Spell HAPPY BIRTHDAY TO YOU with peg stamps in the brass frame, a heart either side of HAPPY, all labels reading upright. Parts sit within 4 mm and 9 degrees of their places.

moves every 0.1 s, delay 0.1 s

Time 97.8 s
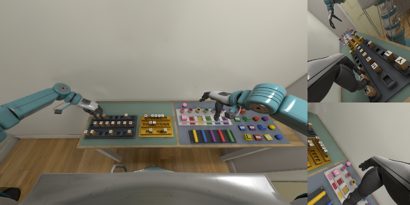C553 R566604320500600500470500595096t515488623i521606624m504606625e628560249 L409640332500600500400500499011t515472624i515435626m506457574e380563272 E500553

hold
L501501500
hold
hold
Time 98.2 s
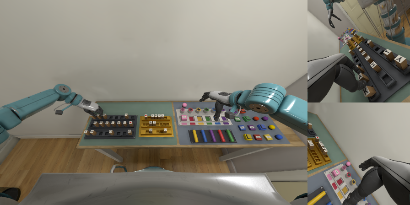C553 R566604320500600500470500595096t515488623i521606624m504606625e628560249 L408641332500600500400500499011t515472624i515435626m506457574e380564272 E500553

hold
Lt500495500i501506500
hold
Li501506500
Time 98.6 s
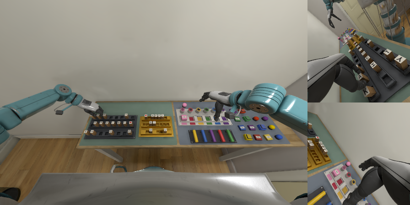C553 R566604320500600500470500595096t515488623i521606624m504606625e628560249 L409642332500600500400500499010t515471624i515436626m506457574e380564272 E500553

L500499500t500496500i501506500
L500494500t500496499i500505498m500500499
L500488500t500491497i501510496m500500497
L499477500500498500500t501487495i502513494
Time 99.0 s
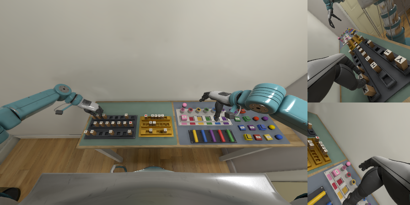C553 R566604320500600500470500595096t515488623i521606624m504606625e628560249 L409641332500600500400500499005t515468625i516441626m506456574e380564272 E500553

L501468500500496500500i502512496m500500497
L510464499500491500500t502486496i502512496m500500497
L522467497500485500500m500500497
L535478495500482500500m500500497e488485487
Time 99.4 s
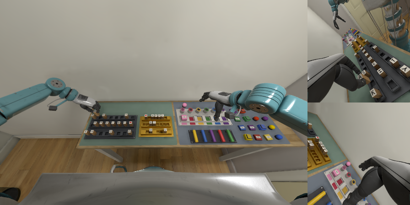C553 R566604320500600500470500595096t515488623i521606624m504606625e628560249 L410629332500600500400500492003t515467624i516441625m506456571e375558268 E500553

L544489495500481499500e494490494
L548496494499480499500t501487496m500500497
L549499494499480499500
L550500493500481499500
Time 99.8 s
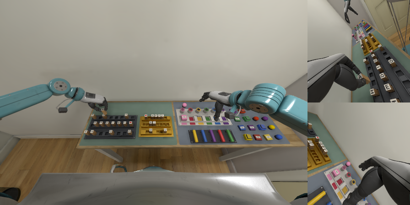C553 R566604320500600500470500595096t515488623i521606624m504606625e628560249 L427623330499600500406499466003t515467624i516441625m506456568e372554264 E500553

L550500494500481499500m500500497
L550500494500481500500
L550500494500480500500
L549500494500480500500m500499498
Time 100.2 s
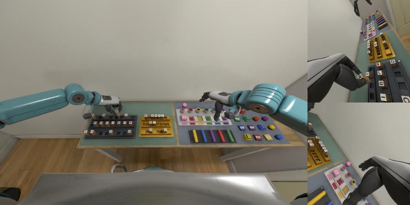C553 R566604320500600500470500595096t515488623i521606624m504606625e628560249 L448623327499600500419499442003t515467624i516441625m506456564e375556269 E500553

L549499495500480499500
L549499495501480499500
L549499495501480500500
L549500495501480500500e546527523
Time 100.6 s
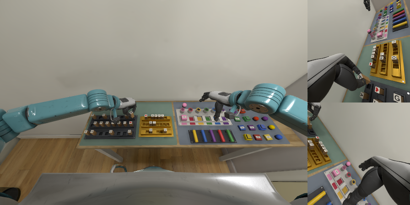C553 R566604320500600500470500595096t515488623i521606624m504606625e628560249 L469623325500600500438500421004t515467624i516441625m506455563e386567277 E500553

L549500495500480500500e551525522
L549500494500480500500e556523519
L549500494500481500500e560521516
L549502494500481500500e562518511
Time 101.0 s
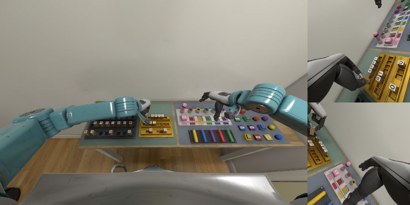C553 R566604320500600500470500595096t515488623i521606624m504606625e628560249 L489623323500600500463500407004t515467624i516441625m506455563e408578287 E500553

L548505494500481500500e563516505
L543512494501482500500e559514498
L536520495501483500500e550513493
L521526497500488500500
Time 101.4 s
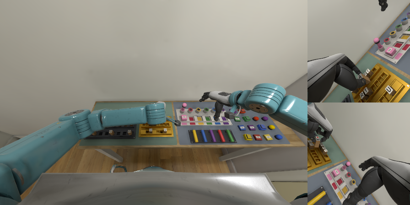C553 R566604320500600500470500595096t515488623i521606624m504606625e628560249 L509625320500600500490500401004t515467624i516441625m506455563e433585289 E500553

L507527499500494500500
L500520500
L499511500
L500505500
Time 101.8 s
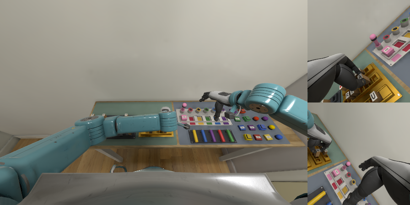C553 R566604320500600500470500595096t515488623i521606624m504606625e628560249 L514635320500600500502500400004t515467624i516441625m506455563e442589286 E500553

hold
hold
hold
hold
L500503500
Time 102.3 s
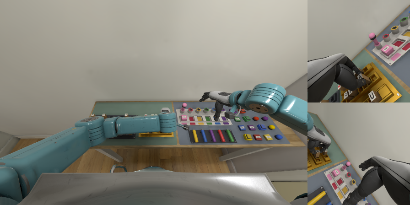C553 R566604320500600500470500595096t515488623i521606624m504606625e628560249 L514636320500600500501500400004t515467624i516441625m506455563e441589285 E500553

L500506501
L500509501
L500510500
L500509500
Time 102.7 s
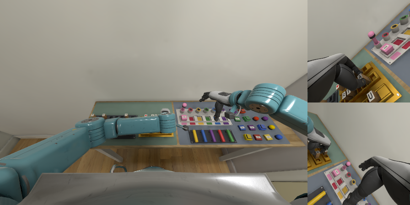C553 R566604320500600500470500595096t515488623i521606624m504606625e628560249 L514639320500600500501500400004t515467624i516441625m506455563e441590285 E500553

L500508500
hold
hold
hold
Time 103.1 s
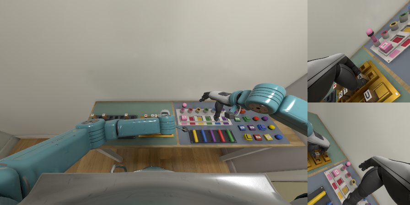C553 R566604320500600500470500595096t515488623i521606624m504606625e628560249 L514642320500600500501500400004t515467624i516441625m506455563e442591284 E500553

L500501500t501494498i501506498
Lt501500500i500501500
Lt500501500i500499500
L500498500t500501500i500498500
L499494500t500502500i500498500
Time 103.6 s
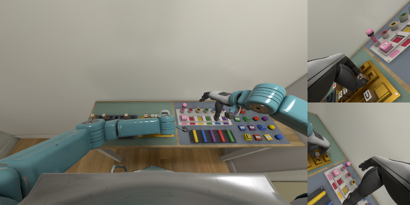C553 R566604320500600500470500595096t515488623i521606624m504606625e628560249 L514642320500600500501500400006t515468624i516440626m506455563e442591284 E500553

L499489500t500503500i500497500
L494480501t500503500e493493508
L487474502t500502500i500497500m500500502e486490510
L472477504m500501507
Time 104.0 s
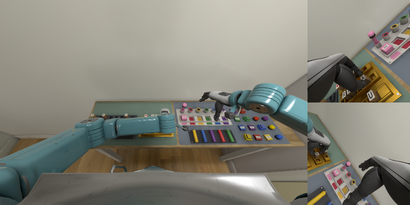C553 R566604320500600500470500595096t515488623i521606624m504606625e628560249 L513637320500600500501500400010t515471624i516437626m506455563e440589285 E500553

L458485505m500501505
L449493507i499499500m500501507
L446498507m500500505e449492494
L446500507m500500505e448489492
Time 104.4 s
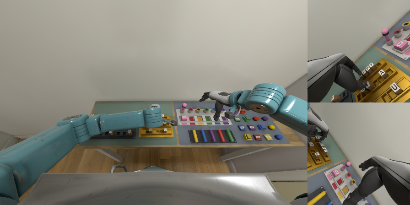C553 R566604320500600500470500595096t515488623i521606624m504606625e628560249 L498630322500600500501500400011t515472624i516435626m506456568e425587286 E500553

L446500507m500500503e449487488
L446500507e451486484
L445500507m500500501e453484482
L445501507e455482480
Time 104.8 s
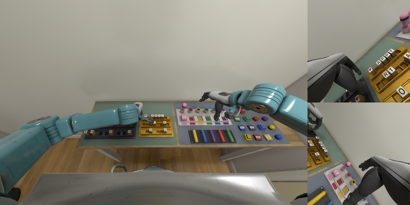C553 R566604320500600501470500595096t515488623i521606624m504606625e628560248 L475630325500600500501500400011t515472624i515435626m507456573e404582281 E500553

L445500508e458480478
L446500508e462477477
L446500507
L446500507
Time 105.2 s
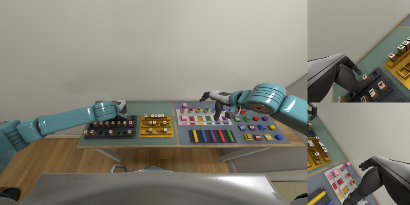C553 R566604320500600501470500595096t515488623i521606624m504606625e628560248 L452630328500600500501500400011t515472624i515435626m507456574e386573272 E500553

L446501507
L447504507
L451507506
L462514505
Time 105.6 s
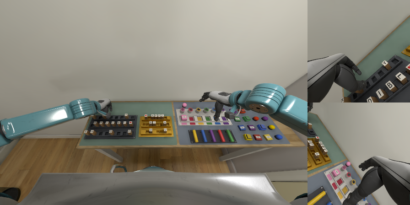C553 R566604320500600500470500595096t515488623i521606624m504606625e628560249 L429631331500600500501500400011t515472624i515435626m507456574e374564261 E500553

L475520504
L488521501
L496517500
L500513500
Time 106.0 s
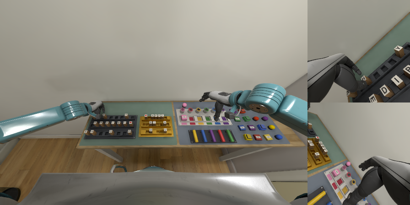C553 R566604320500600500470500595096t515488623i521606624m504606625e628560249 L418638332500600500501500400011t515472624i515435626m507456574e372562257 E500553

L501509500
hold
hold
L500500500
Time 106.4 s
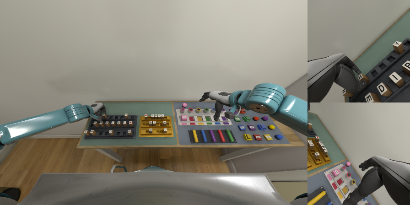C553 R566604320500600500470500595096t515488623i521606624m504606625e628560249 L418641332500600500501500400011t515472624i515435626m507456574e373564257 E500553

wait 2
L500501500t500495500i501506500
hold
Li501506500
L500498500t500496500i501506500
L500494500t500498499i500504499e498494501
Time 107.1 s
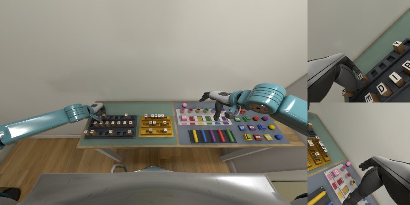C553 R566604320500600500470500595096t515488623i521606624m504606625e628560249 L418642332500600500501500400005t515468624i516439626m507456574e373565257 E500553

L500487500t501493498i501508497m500500498
L500476500t501488496i502512495m500500497
L502467500t501487496
L511464500t501486496i502512496m500500497
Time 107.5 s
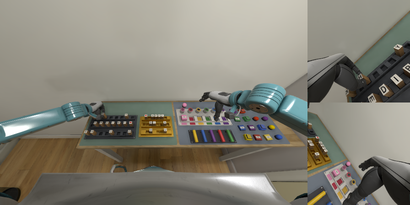C553 R566604320500600500470500595096t515488623i521606624m504606625e628560249 L418636332500600500501500400004t515468624i516442625m507456572e371561257 E500553

L524468500m500500497
L539479500m500500497
L549489500m500500497
L555497499e525520531
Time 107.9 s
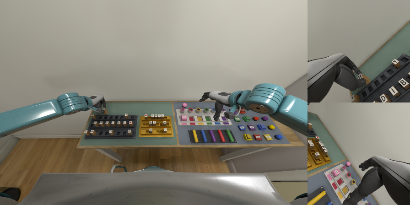C553 R566604320500600500470500595096t515488623i521606624m504606625e628560249 L427624332500600500501500400003t515467624i516441625m507456569e372560261 E500553

L557499499m500500497e531521533
L558500499e536522533
L557500499m500500497e539522531
L557500499e543520529
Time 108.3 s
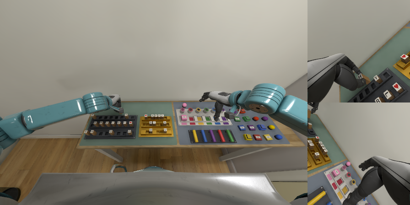C553 R566604320500600500470500595096t515488623i521606624m504606625e628560249 L450623332500600500501500400003t515467624i516441625m507456566e385569274 E500553

L556500499e546517526
L556501499m500499498e548515523
L554504499e548513519
L548512499e544513513
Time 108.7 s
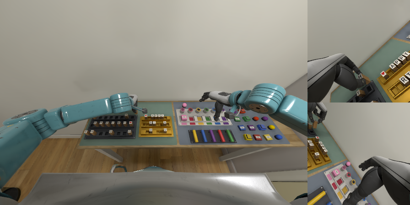C553 R566604320500600500470500595096t515488623i521606624m504606625e628560249 L474623332500600500501500400003t515467624i516441625m507456564e404577285 E500553

L538519500e536513506
L522526500e521512499
L508527500
L501521499
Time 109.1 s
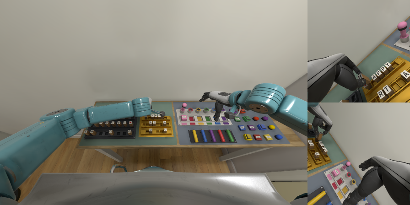C553 R565604320500600500470500595096t515488623i521606624m504606625e628560249 L490630331500600500501500400004t515467624i516441625m507455562e419582288 E500553

L499512500
L499505500
hold
hold
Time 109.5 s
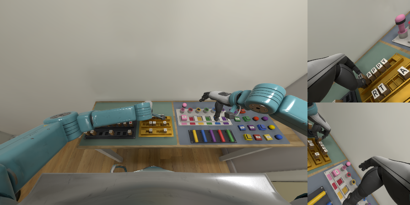C553 R566604320500600500470500595096t515488623i521606624m504606625e628560249 L490636331500600500501500400004t515467624i516441625m507455562e419584287 E500553

hold
L500503501
L500506501
L500509501
L500510500
